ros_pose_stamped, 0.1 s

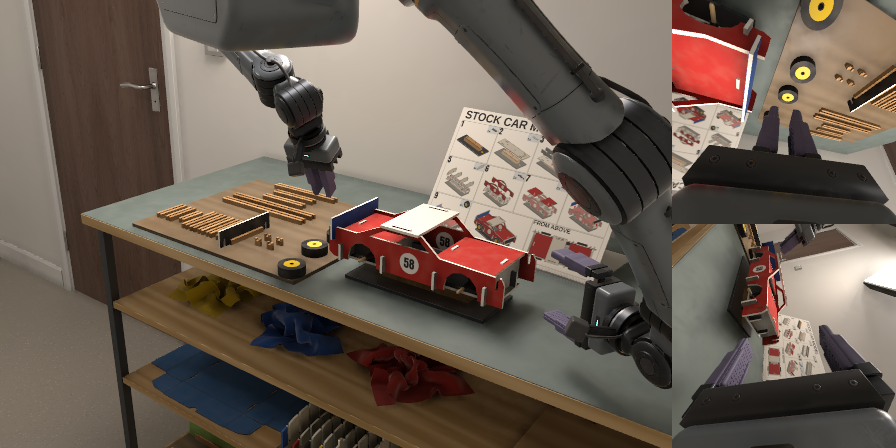R 397 -205 130, 8 100 0, 0 0 100, 94. L 251 290 166, 38 27 -89, -57 82 1, 18. Base. Camera -360 -893 610, 44 82 -37, 88 -47 0
right_pose: {position: {x: 0.3966, y: -0.2052, z: 0.1297}, orientation: {x: 0.028, y: 0.705, z: 0.708, w: 0.027}}
right_gripper: {position: 0.0938}
left_pose: {position: {x: 0.2506, y: 0.2895, z: 0.1660}, orientation: {x: -0.289, y: 0.927, z: 0.076, w: 0.227}}
left_gripper: {position: 0.0179}
base: {forward: 0.0000, left: 0.0000, turn_left: 0.000}

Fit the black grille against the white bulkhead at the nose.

right_pose: {position: {x: 0.3967, y: -0.2047, z: 0.1297}, orientation: {x: 0.028, y: 0.705, z: 0.708, w: 0.027}}
left_pose: {position: {x: 0.2236, y: 0.3170, z: 0.1564}, orientation: {x: -0.282, y: 0.937, z: 0.069, w: 0.196}}
base: {forward: -0.0001, left: 0.0002, turn_left: 0.000}
